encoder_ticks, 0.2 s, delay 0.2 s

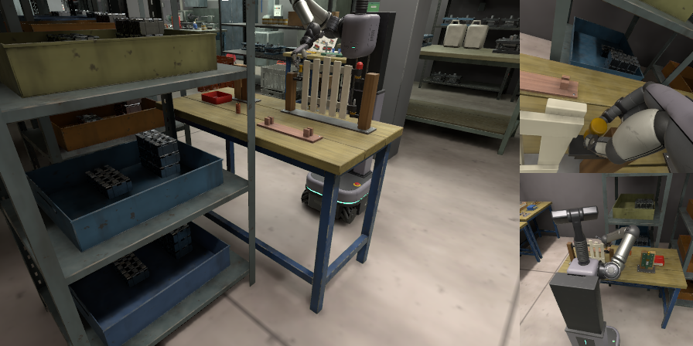R joints 129 24 44 110 66 49 -45, 552 -20 1028, 20 36 -91, 87 -50 -1, 6, tips 13 25 104, 14 50 105, 6 38 53, -8 36 47. Torso joints 809. Base. Camera 1838 916 1273, -65 -60 -46, -68 73 1
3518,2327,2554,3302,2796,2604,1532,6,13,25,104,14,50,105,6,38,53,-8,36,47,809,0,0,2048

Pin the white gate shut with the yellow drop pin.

3502,2323,2547,3302,2770,2601,1554,0,15,36,101,15,39,101,5,38,52,-8,36,47,809,0,0,2048
